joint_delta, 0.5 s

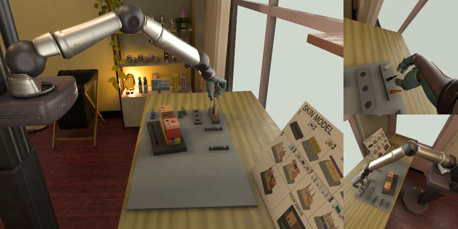R joints -22 75 8 49 22 20 -41, 709 374 122, 4 4 -100, 71 70 6, 20, tips 15 29 124, 24 64 125, 6 64 125, -10 40 66, -22 39 59. Torso joints 857. Base. Camera 516 -834 615, -1 90 -43, 100 -1 -4

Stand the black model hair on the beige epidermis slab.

R504523514494500478485499t500500500i500500500m500500500r500501500l500500500 B500500500
